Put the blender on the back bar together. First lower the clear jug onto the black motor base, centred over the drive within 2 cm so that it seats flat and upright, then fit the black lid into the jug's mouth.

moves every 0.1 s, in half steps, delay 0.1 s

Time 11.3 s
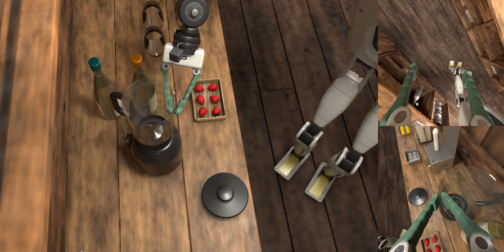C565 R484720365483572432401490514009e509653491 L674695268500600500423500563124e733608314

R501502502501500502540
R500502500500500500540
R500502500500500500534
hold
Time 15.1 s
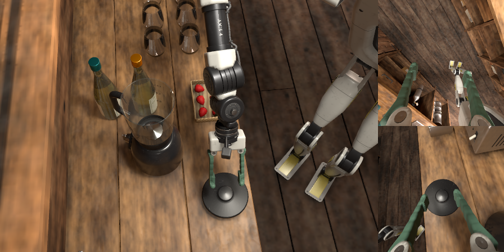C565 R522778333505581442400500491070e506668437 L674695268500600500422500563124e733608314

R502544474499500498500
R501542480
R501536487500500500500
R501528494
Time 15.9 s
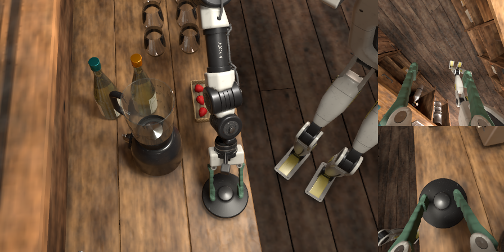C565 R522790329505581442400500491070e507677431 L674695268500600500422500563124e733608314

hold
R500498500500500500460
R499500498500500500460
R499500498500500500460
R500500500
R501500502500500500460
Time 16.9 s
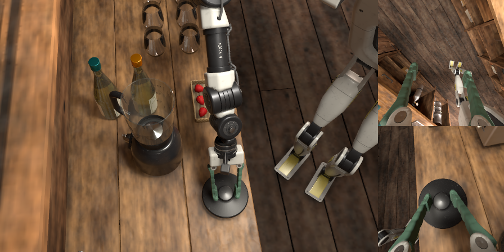C565 R522790329505581442400500491050e507677430 L674695268500600500423500563124e733608314

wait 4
R498478501
R498452501
R497426502
R498412504
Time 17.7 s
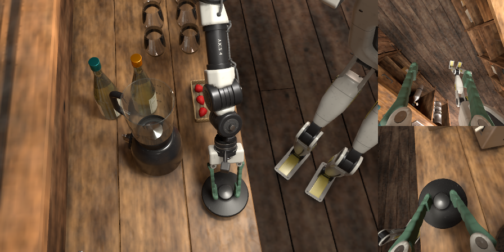C565 R522783329505581442400500491050e507671433 L674695268500600500423500563124e733608314

R493398504
R492394505
R490392507
R488392508
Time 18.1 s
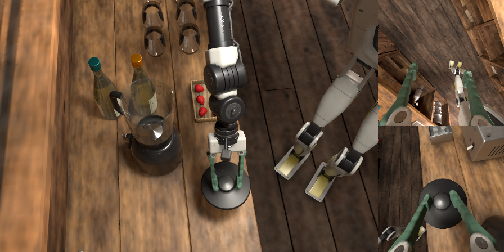C565 R521762330505581442400500491050e507657440 L674695268500600500423500563124e733608314

R487392506e509446535
R488392508
R487392509500502500500
R487392509
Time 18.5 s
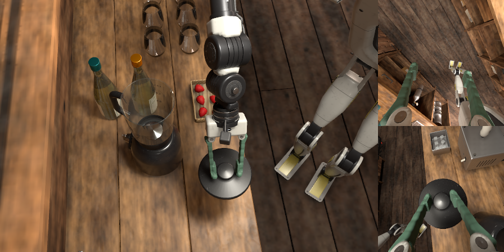C565 R518739332505581442400500491050e510645448 L674695268500600500422500563124e733608314

R487392509
R484392508
R482392509
R480394513502502499500
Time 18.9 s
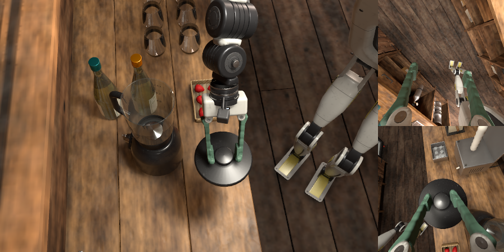C565 R515716334505581442400500492050e514635454 L674695268500600500423500563124e733608314

R475396516
R467406522e515472523
R446440538
R423476553
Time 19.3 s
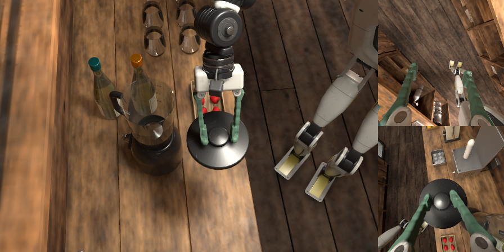C565 R509695338505581442400501493050e517629460 L674695268500600500423500563124e733608314

R409496562
R407500563500502500500
R412502560
R418500557
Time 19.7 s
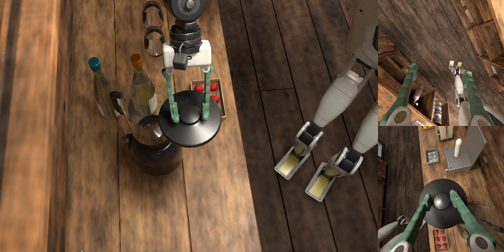C565 R489694351505581442400501493050e515632468 L674695268500600500423500563124e733608314

R424502552
R433508547
R444516539501502502500
R453522531
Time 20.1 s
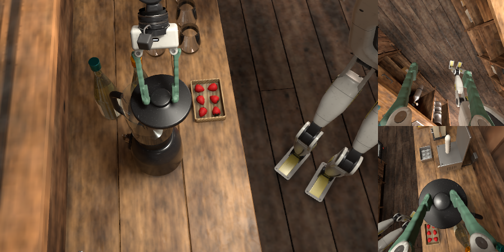C565 R474695362504581442400501493050e514634471 L674695268500600500423500563124e733608314

R467522522
R478518514
R488508508
hold
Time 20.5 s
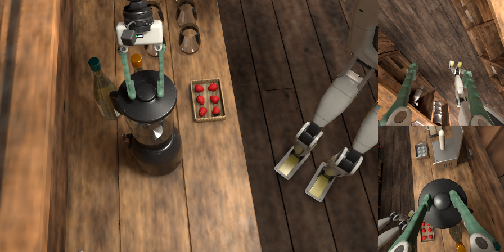C565 R467699366504582442400500494050e513635472 L674695268500600500423500563124e733608314

hold
hold
R502502499
R503506498
R502510499
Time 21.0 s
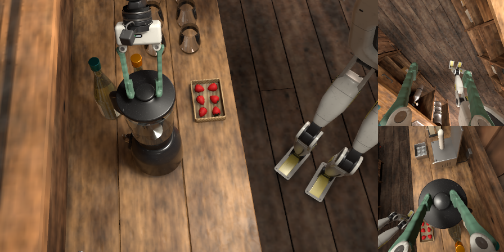C565 R467700366504582442400500494050e513636472 L674695268500600500423500563124e733608314

R500510500
R500510500
R500510500
R500510500
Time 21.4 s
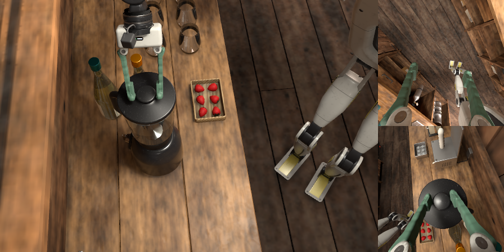C565 R467702366504582442400500494050e512637472 L674695268500600500423500563124e733608314

R500510500
R501510502
R501510502
R500510500
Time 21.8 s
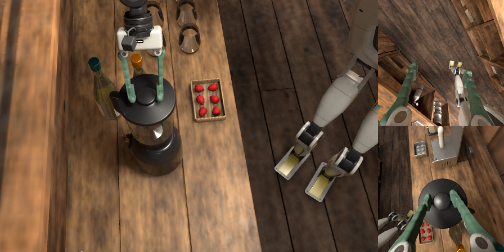C565 R467704366504582442400500494050e512638473 L674695268500600500423500563124e733608314

R502510499
R500514500
R499500498
hold
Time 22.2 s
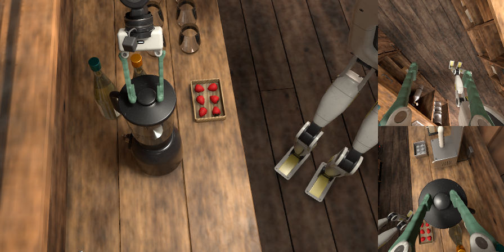C565 R467704366504581442400500494050e512638473 L674695268500600500422500563124e733608314

hold
hold
R501500502
hold
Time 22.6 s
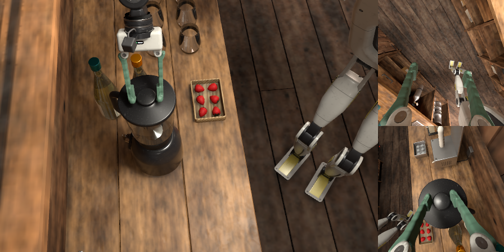C565 R467704366504582442400500494050e512638473 L674695268500600500423500563124e733608314

R500500500500500500530
hold
hold
hold
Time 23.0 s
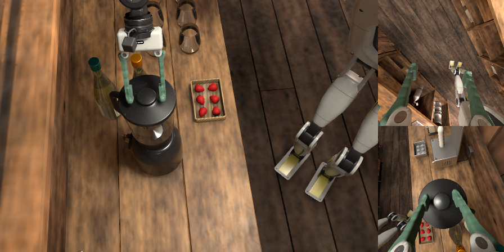C565 R467704366504582442400500494076e512638473 L674695268500600500423500563124e733608314

hold
R501484504
R499458510
R499444534
